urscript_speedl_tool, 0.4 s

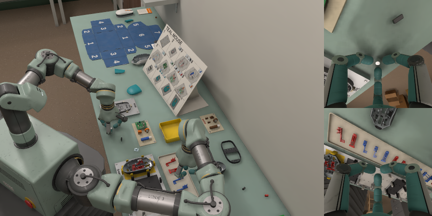R 109 1041 717, 0 100 1, 27 1 -96, 13, tips 0 -14 132, 12 7 132, -13 7 133. L -226 1167 1047, 0 100 0, -2 0 -100, 23, tips 0 19 132, 17 -10 132, -17 -10 132. Base. Camera 1175, 1 70 72, 100 -1 0

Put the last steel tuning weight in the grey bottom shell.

speedl(in_tool([0.000, 0.000, 0.000, 0.00, 0.00, 0.00]), a=5) # right
rq_move(232) # right
set_thumb([0.000, 0.000, 0.000]) # right
set_index([0.000, 0.000, 0.000]) # right
set_middle([0.000, 0.000, 0.000]) # right
speedl(in_tool([0.000, 0.000, 0.000, 0.00, 0.00, 0.00]), a=5) # left
rq_move(238) # left
set_thumb([0.000, -0.017, 0.000]) # left
set_index([-0.014, 0.008, 0.000]) # left
set_middle([0.016, 0.011, 0.000]) # left
set_base([0.000, 0.000, 0.000])
